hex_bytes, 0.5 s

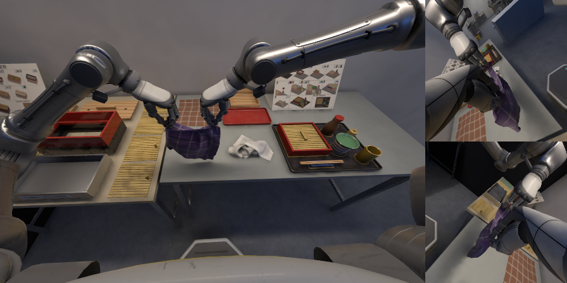R 5 352 384, 0 100 4, -100 0 -5, 0, tips 18 44 133, 24 59 135, 6 52 134, -11 52 132. L -159 352 375, 0 100 4, -100 0 -5, 0, tips 18 -47 133, 25 -62 136, 7 -60 135, -11 -55 131. Base. Head -3 50. Camera 1453, 0 77 64, 100 0 0

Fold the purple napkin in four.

7557F49E9800800800FFF8008008008008008008008008008008008008117F4A3C800800800FFF800800800800800800800800800800800800800800800800800
